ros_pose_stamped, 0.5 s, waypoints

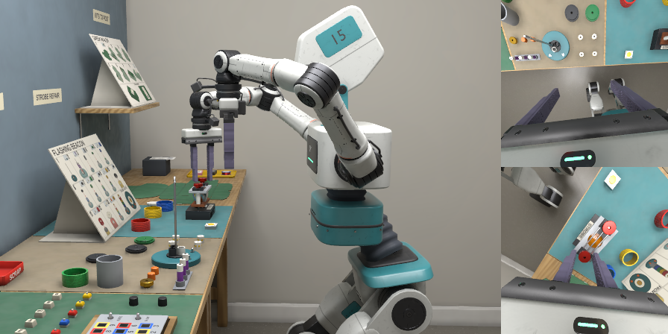R 481 -234 122, 0 0 -100, 92 38 0, 41. L 397 193 242, 0 0 -100, 0 -100 0, 128. Base. Camera 414 1798 476, -5 -99 -15, -100 5 0
right_pose: {position: {x: 0.4814, y: -0.2342, z: 0.1220}, orientation: {x: -0.555, y: -0.832, z: -0.001, w: 0.002}}
right_gripper: {position: 0.0412}
left_pose: {position: {x: 0.3967, y: 0.1927, z: 0.2421}, orientation: {x: 1.000, y: 0.001, z: 0.000, w: 0.000}}
left_gripper: {position: 0.1280}
base: {forward: 0.0000, left: 0.0000, turn_left: 0.000}

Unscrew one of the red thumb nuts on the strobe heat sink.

right_pose: {position: {x: 0.4814, y: -0.2341, z: 0.1220}, orientation: {x: -0.819, y: -0.574, z: 0.002, w: -0.001}}
right_gripper: {position: 0.0012}
left_pose: {position: {x: 0.3966, y: 0.1927, z: 0.2423}, orientation: {x: 1.000, y: 0.001, z: 0.000, w: 0.000}}
